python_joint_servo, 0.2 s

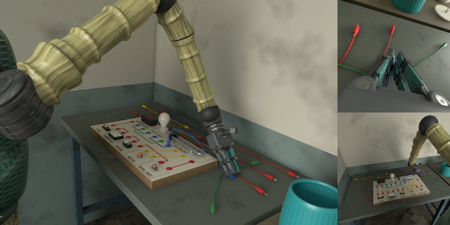R joints 125 8 -16 100 -50 -49 -36, 640 -571 30, -34 -61 -71, -87 49 0, 11. Torso joints 578. Base. Camera -309 -840 566, 82 47 -33, 51 -86 5
arm.servo_j([2.181, 0.146, -0.278, 1.748, -0.868, -0.847, -0.629])
arm.gripper.move(0.011)
torso.move(0.578)
base.move(0.000, 0.000, 0.000)

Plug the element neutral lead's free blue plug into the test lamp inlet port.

arm.servo_j([2.178, 0.148, -0.276, 1.747, -0.866, -0.847, -0.631])
arm.gripper.move(0.000)
